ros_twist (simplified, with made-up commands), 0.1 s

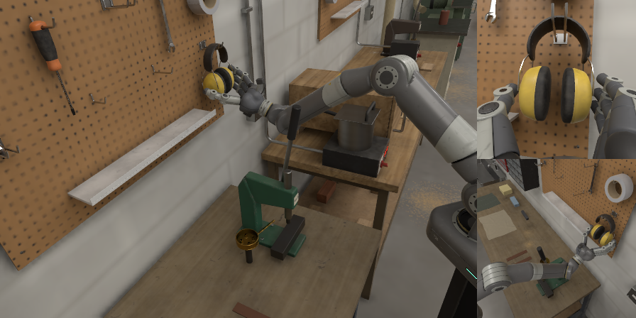R 600 -699 542, 71 -57 41, -63 -77 1, 145, tips 0 -85 176, 30 83 178, 0 83 178, -30 83 178. Camera 784 518 1007, -15 -82 -55, -97 23 -9

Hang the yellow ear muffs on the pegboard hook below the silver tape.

twist: {linear: {x: -0.040, y: 0.042, z: 0.000}, angular: {x: 0.00, y: 0.00, z: 0.00}}
gripper: {position: 0.152}
thumb: {thumb_x: 0.000, thumb_y: -0.052, thumb_z: 0.000}
index: {index_x: 0.000, index_y: 0.059, index_z: 0.000}
middle: {middle_x: 0.000, middle_y: 0.030, middle_z: 0.000}
ring: {ring_x: 0.000, ring_y: 0.030, ring_z: 0.000}
